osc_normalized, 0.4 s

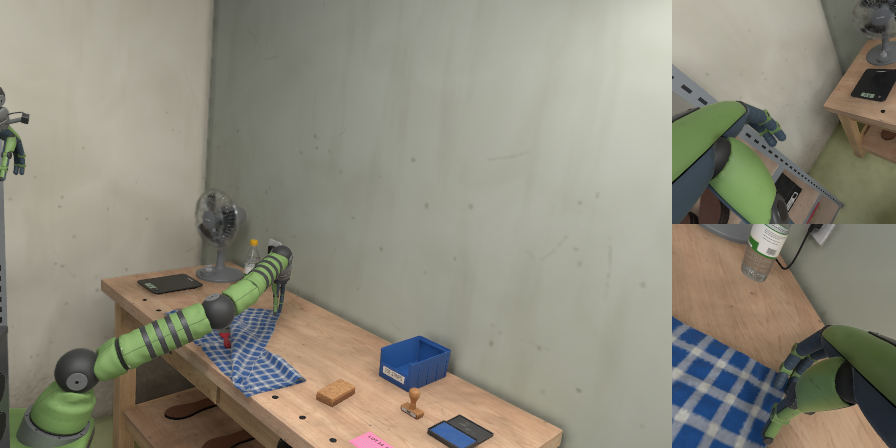R 530 -820 35, -6 1 -100, 97 -25 -7, 39, tips 15 14 146, 23 69 144, 6 69 144. L 361 19 508, 0 0 -100, -100 0 0, 118, tips 15 27 141, 23 -110 144, 6 -110 144. Camera -1447 -579 816, 95 -21 -21, -19 -98 10

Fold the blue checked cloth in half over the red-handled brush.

[0.006, 0.006, -0.087, 0.014, 0.005, 0.000, 0.33, 0.000, 0.000, 0.000, 0.000, 0.000, 0.000, 0.000, 0.000, 0.000, 0.000, 0.000, 0.000, 0.000, 0.000, 0.000, -1.00, 0.000, 0.000, 0.000, 0.000, 0.000, 0.000, 0.000, 0.000, 0.000]
